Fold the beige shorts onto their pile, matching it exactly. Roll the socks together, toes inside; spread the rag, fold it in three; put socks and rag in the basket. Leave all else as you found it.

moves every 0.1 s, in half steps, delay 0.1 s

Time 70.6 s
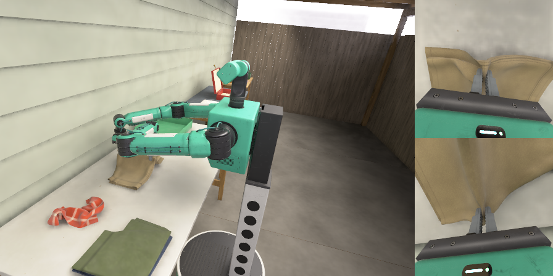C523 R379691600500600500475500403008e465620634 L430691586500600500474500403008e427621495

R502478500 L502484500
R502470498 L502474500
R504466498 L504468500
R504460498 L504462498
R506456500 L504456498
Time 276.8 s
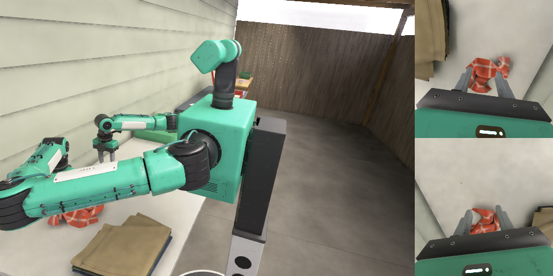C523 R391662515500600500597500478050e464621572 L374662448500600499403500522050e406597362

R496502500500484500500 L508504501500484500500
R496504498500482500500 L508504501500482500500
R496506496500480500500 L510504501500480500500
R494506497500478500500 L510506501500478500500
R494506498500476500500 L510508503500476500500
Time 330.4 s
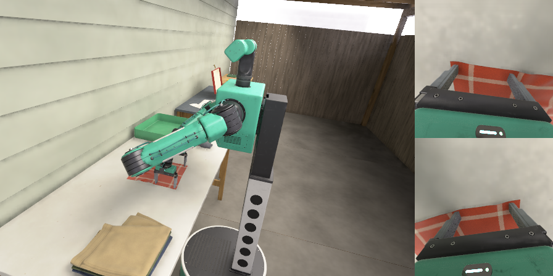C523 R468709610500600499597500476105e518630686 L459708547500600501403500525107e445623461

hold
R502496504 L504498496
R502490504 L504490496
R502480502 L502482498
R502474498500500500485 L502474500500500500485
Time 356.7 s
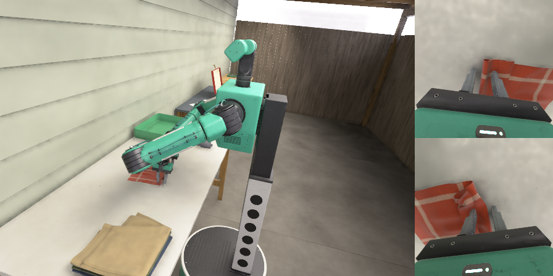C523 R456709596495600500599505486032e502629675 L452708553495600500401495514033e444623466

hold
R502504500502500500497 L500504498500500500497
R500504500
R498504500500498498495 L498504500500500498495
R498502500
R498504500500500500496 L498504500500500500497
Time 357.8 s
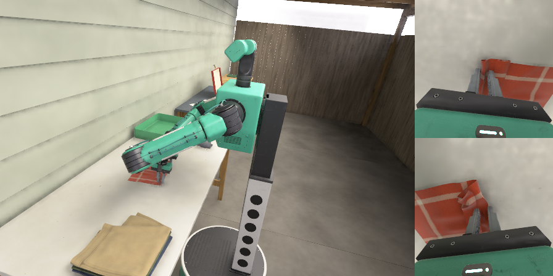C523 R455709596495600501599505487013e501629674 L451708553495600500401495514014e443623467

R496504500500500500497 L496504498500500500495
R496504502 L494504498
R496504502500500500497 L494504498500500500497
L494504500
R498504500
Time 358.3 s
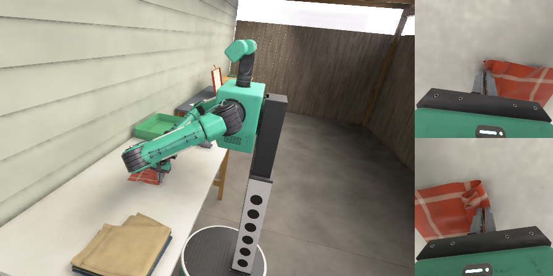C523 R454709596495600501599505487005e500628674 L450708553496600500401496514005e443623467

R498504502500500500495
L498502498
hold
L498504498
hold
hold
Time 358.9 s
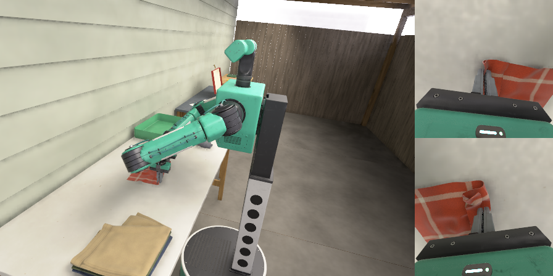C523 R453709596495600500599505487002e500628674 L449708553496600500401496514004e443623467

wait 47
R500498502501502492500 L498498500500500496500
R496490502501502486500 L496490500499500490500
R494482502501502488500 L494482500501500490500
R494476500499502492500 L494476498502500494500
R494472500500500494500 L494472498500500496495
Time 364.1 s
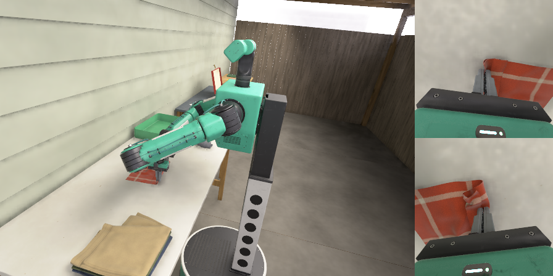C523 R452706596503600500599497485002e498627673 L448705554502600500401502514003e442621466

R490472501500500494500 L492472501498500494500
R486472503499500492500 L486472503497500492500
R484472503499500490500 L482472501499500490500
R482470501499500490500 L480470502499500488500
R480472502499500488500 L480472502499500488500
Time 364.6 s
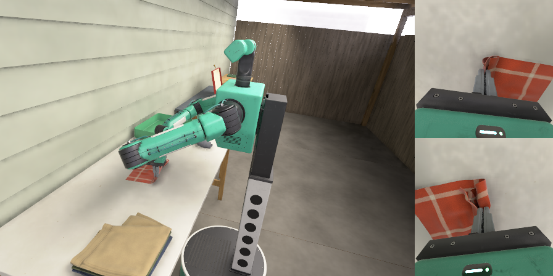C523 R448699597510599499598490486002e495623672 L444698554510600499401510514002e441617466

R478472504497500488500 L478472502497500488500
R478472504497500488500 L478474502497500488500
R478474504499500488500 L478474504497500488500
R476476504499500488500 L478476504499500488500
R476480504499500488500 L476478504499500488500
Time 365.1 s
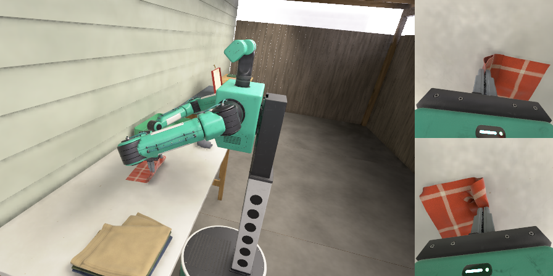C523 R442692598521598498597479486002e490620669 L438692555520598498403521514002e439614468

R478482504499500490500 L476482502497500490500
R480484504499500490500 L478484502497500490500
R480484504499500492500 L482486501499500492500
R482486501499500492500 L484488503499500492500
R486490501500500494500 L486490501e493492517
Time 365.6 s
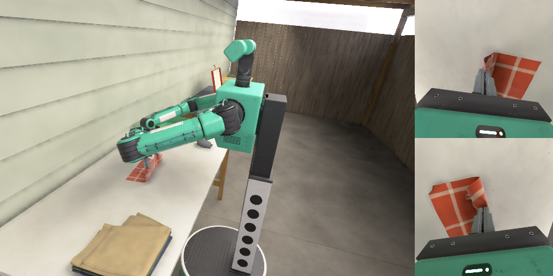C523 R436688599530595497594470486002e486619665 L432688556529596496405529513002e438613471

R492494503 L492492501500500496500
hold
R502498500500500500500
hold
hold
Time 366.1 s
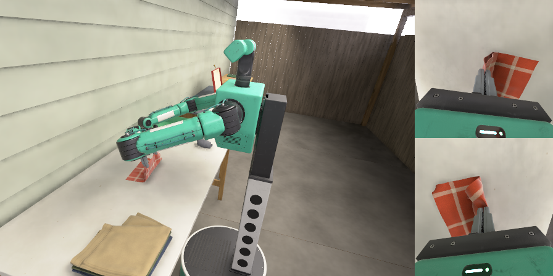C523 R434688599531595496594469486002e485618664 L430687556531595496406531513002e437612471

hold
hold
hold
hold
hold
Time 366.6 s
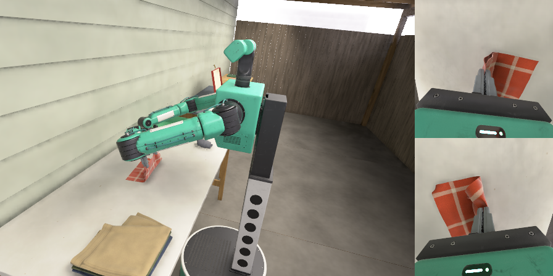C523 R434688599531595496594469486002e485618664 L430687556531595496406531513002e437612471

hold
hold
R496500500 L496502500498500500500
R490502503498500500500 L488504501
R484504503 L484504501
R480504504 L480504502
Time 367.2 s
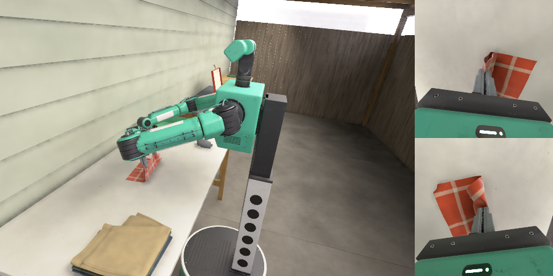C523 R432688599531595495594469486002e485619663 L428688556531595496406531513002e437612473

R478506502 L480506502
R478506504 L478510502
R478510504 L478512504
R476512504e484496477 L476512504
R476514504 L476514502
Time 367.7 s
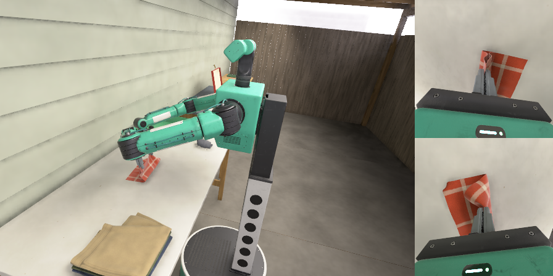C523 R426691600531595495594468486002e482619658 L422691557531595496406531513002e437613476

R476514504 L476516502
R478518504 L478518504
R478520504 L478520504
R478520504 L478520502498500502500
R478520504 L478520502
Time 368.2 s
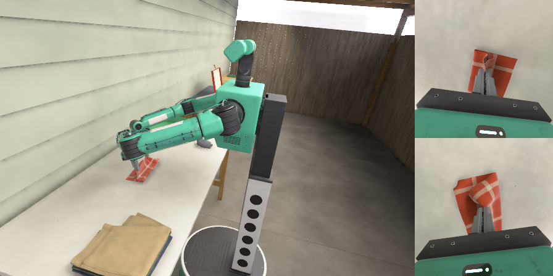C523 R419696601531595495594468486002e479620652 L415696558531595495406531513002e437615481

R480520504 L482520503
R482520503 L482520501
R484518503 L484520501
R486518503 L486518501
R488518501 L488518501
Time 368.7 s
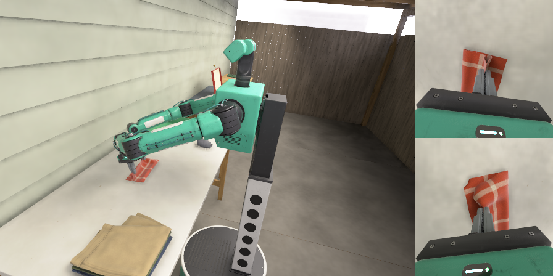C523 R414702602531595495594468486002e477622646 L410702559530595495406531513002e438618486

R490516503 L488516501
R492514503 L490514501e502504522
R492512503 L492510501e500500520
L496506500
hold
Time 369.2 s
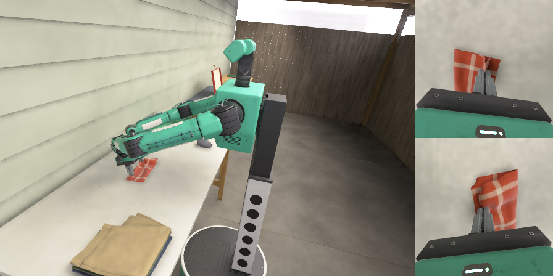C523 R412706602531595495594468486002e476623641 L407705559530595495406531513002e438619489

hold
hold
R496498500500500500510 L498500500500500500510
R492496501500500502522 L494500500500500502522
R488496501501498508500 L488498503503500508500
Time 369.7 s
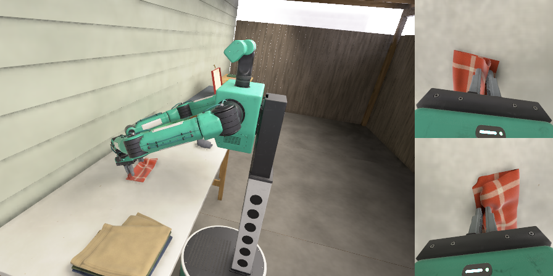C523 R410706602531595496594469486024e475623640 L406705559530595495406530513024e438619490

R486496503503498516500 L486496503503502514500
R486498503504500520500 L486496501503502518500
R488500501502500520500 L488498503504500520500
R488500503502500520500 L486500501504498520500
R486498501501500518500 L484500501503500518500
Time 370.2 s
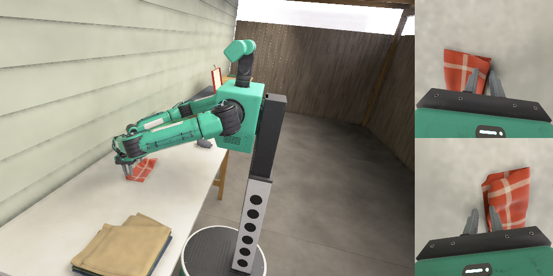C523 R406706603515599498598485487024e477622646 L402705560515599498402515514024e438618486

R484498503503500518500e501492508 L484498501501500516500
R486498501501500516500 L486496503501500516500
R488498501501500514500 L486496503503500516500
R490496503501500514503 L488496501503500514503
R492490501 L492492501
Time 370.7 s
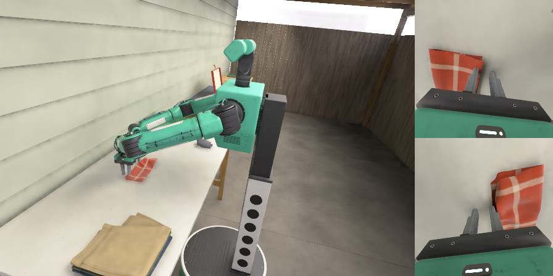C523 R402706603501600500599499486027e478621649 L398705561501600500401501514026e437616484

R496484500500500504503 L496486500500500504504
R498476498 L498478502
R500468500500500500503 L500474500500500500503
R502464502 L502470500
R506464503500500500503 L504468498500500500503
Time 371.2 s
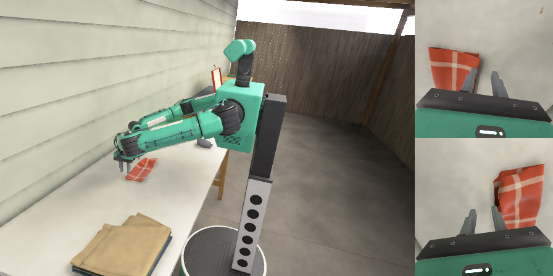C523 R401700603500600500599500486033e478618651 L397700561500600500401500514033e437614482

R515464507 L508466497e494480495
R521466508500500500503 L514468495500500500504
R525470512 L522470494
R531472515 L525472492
R535474515 L527474492
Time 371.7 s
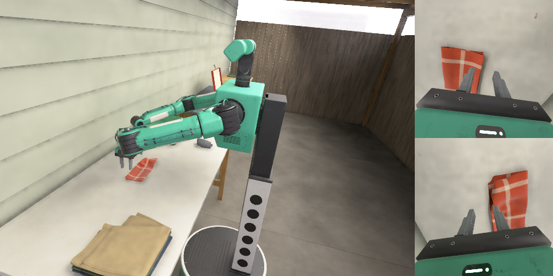C523 R406692606499600500599501486039e481615660 L400692559500600500401500514040e436609478

R535478515 L529478492
R535482515 L529480492
R533486515e514490527 L525482492
R527488512 L522486494
R521490508 L518490495
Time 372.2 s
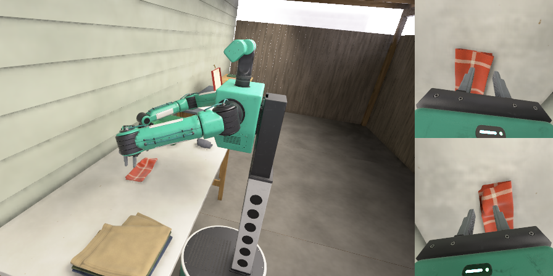C523 R414687610499600500599501486039e486613668 L407688558500600500401500514040e436607473

R512492505
hold
L502498500
hold
R502498500500500500509
R506500503498500500500
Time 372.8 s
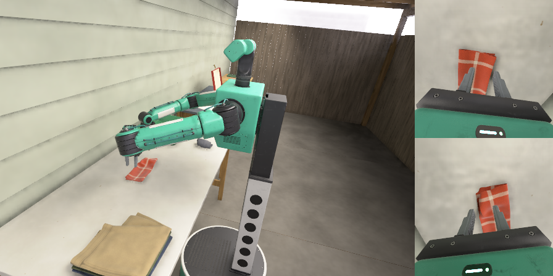C523 R415687611500600500599500486041e487612670 L408687557500600500401500514040e436607472

R511502507494500500507
R515506511490500501500
R517506515486500503507
R520510518484500503500
R522510520482500501508
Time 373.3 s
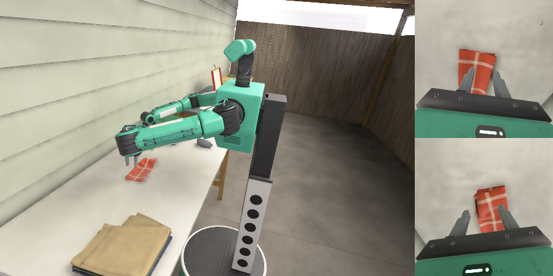C523 R418688613498600492599500486062e493614676 L408687557500600500401500514040e436607472

R524510520480500502500
R526510522480500504507
R526510524478500504500
R528510524478500502508
R528510526478500502500
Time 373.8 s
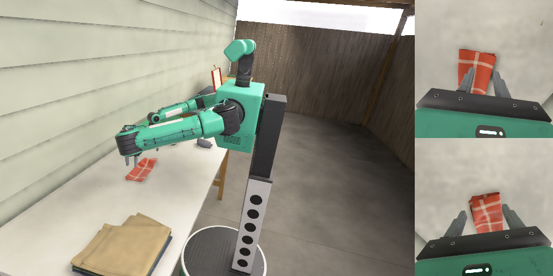C523 R424691620496597474599500486085e505618684 L408687557500600500401500514040e436607472

R528510524478500504505 L502498498
R526510524478500504500
R526510522478500504500
R524508520480500504500
R524508518482500501500
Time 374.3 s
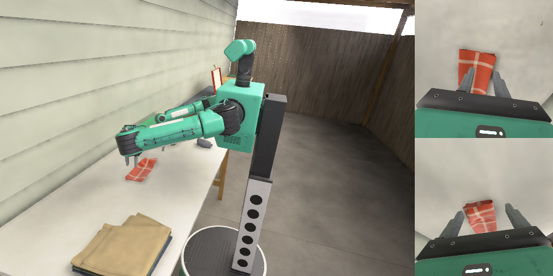C523 R431695626494589456599500486090e517621691 L408687557500600500401500514040e436607472

R519506516484500501500
R517506515486500501500
R515504513488500501500
R513504511490500501500
hold
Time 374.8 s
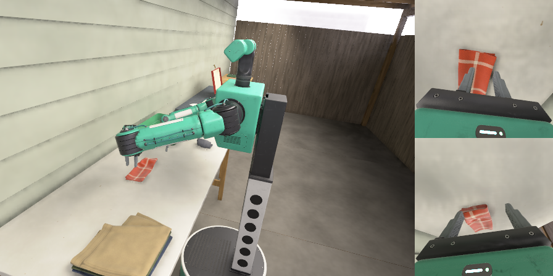C523 R435697630493583444599500486090e524624693 L408687557500600500401500514040e436607472

hold
hold
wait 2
R504498496
hold
hold
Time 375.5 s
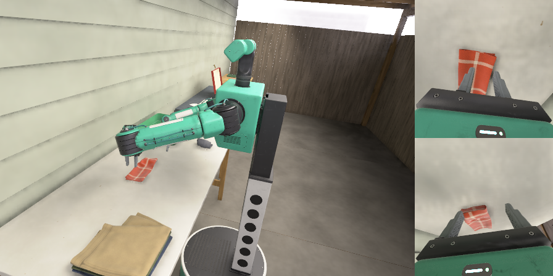C523 R435697631492582443599500486090e524624693 L408687557500600500401500514040e436607472

hold
R498496496502500500493 L500500498
R493494493506500500487e484490497 L498502498
R491492489508500499500 L496506500
R487490487510500499494 L496508500500500500497
R487492485512500499500 L496508500
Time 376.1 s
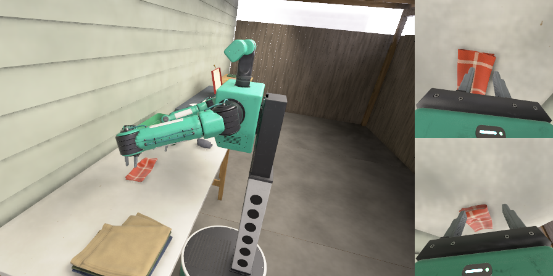C523 R434696629493584447599500486071e521622693 L407688557500600500401500514040e436608473

R483490485514502499493 L494508498
R483490483514502499500 L492510499
R482488479514500499494 L492512499
R480490478516500499500 L492512501500502500500
R478490478518500499493 L492512501
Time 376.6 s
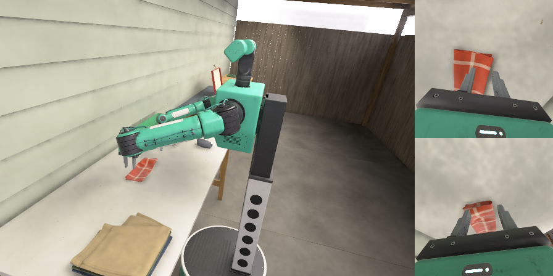C523 R429694625494590457599500486058e513620689 L405692558500600500401500514037e436609475

R478492478520500496500 L494514500500500500497
R476492478520500496494 L494516500
R476496478518502497500 L494516498
R476496478518502499493 L496516498
R476500476520500498500 L498516500
